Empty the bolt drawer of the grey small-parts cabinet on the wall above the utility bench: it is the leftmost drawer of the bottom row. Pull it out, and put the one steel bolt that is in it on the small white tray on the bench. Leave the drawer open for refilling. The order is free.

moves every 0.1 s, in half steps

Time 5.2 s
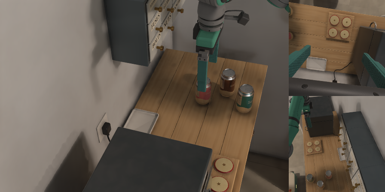C544 R533701476500600500466500406128e597666539

R500500500500500500497
R500500504501506502500
R498502510502518506494e506502510
R493502520502532510500e514502518
R491504530502548514492e523498525
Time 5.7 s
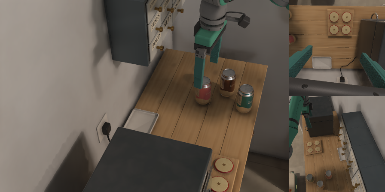C544 R532702479494600502449499414111e599666541

R492502538501560519500e532496530
R489504541500566522492e530506535
R488504544497570523500e529514538
R488504544494572526493e537504537
R489502546492570527500
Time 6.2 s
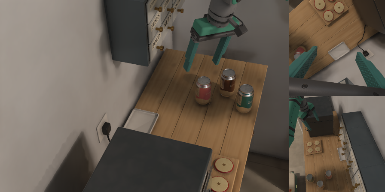C544 R529703491476597509409481462096e608667550

R489504546487570527492e538506534
R489504546485568528500e529524538
R488504544483568531492e532518535
R490502543481566532500e532520535
R490502543478564531492e521536535
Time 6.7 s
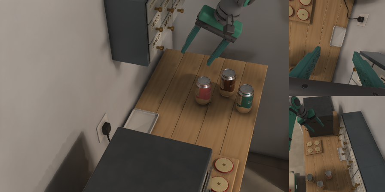C544 R526704503457589515415454527072e617671559

R488502544474564532500e523536534
R488504544473564533492e533524532
R491502545471562534500e536520530
R490500543467558535493
R490500543465556536500
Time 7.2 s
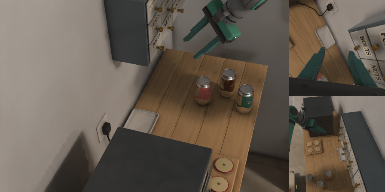C544 R523704514442579521458449575057e625678568

R490502543463556537492
R491502545461554538500
R491500545460550538494
R491502541459546537500e518558527
R491502536463540535497
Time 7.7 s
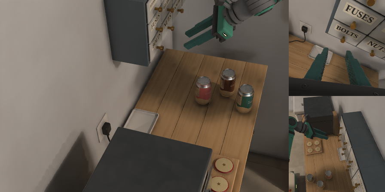C544 R520705527427563526519482596040e633690576

R493500529468532528500
R496498521476522521500
R497500514488512512500
R498500505495506504500
hold
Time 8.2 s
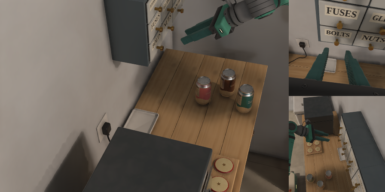C544 R519704531423557528535500594040e634698579

R500500500
hold
hold
R492506501
R481514506
R464528513
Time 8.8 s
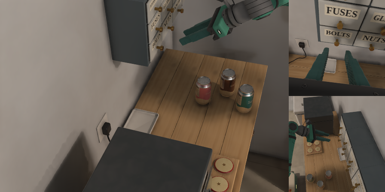C544 R517706532423558528535500594040e633699578

R451538518
R441544520
R438546522
R444542521
R457534516
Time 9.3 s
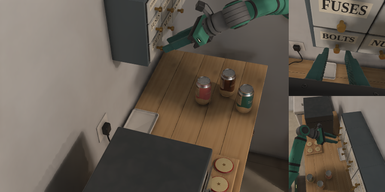C544 R502717537424558528535500594040e626707577

R470524510
R477516507
R488506503
hold
hold
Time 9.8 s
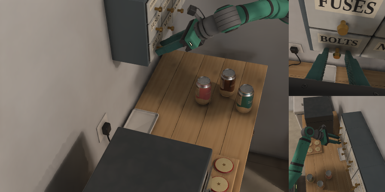C544 R497721539423558528535500594040e624710576

R500500500500498500460
hold
hold
hold
R502500499
R507500497
